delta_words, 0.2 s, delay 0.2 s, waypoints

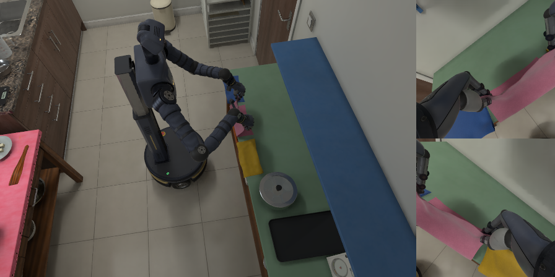R 142 1491 964, -13 99 11, 96 10 25, 0, tips 14 42 125, 21 52 126, 4 49 126, -13 47 122, -27 49 110. L 113 1492 1169, -9 99 -13, -99 -10 -5, 0, tips 15 -41 125, 22 -50 126, 4 -49 126, -13 -46 122, -28 -49 109. Base. Camera 2378, -5 86 50, 100 6 0

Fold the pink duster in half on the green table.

R right 26 down 15 away 3 tipnear 1 tipleft 7t503519493i499488495m500496498r500500500l500500500 L right 25 down 15 away 4 tipnear 1 tipleft 3t502481493i498511496m501507497r500500500l500500500 B500500500
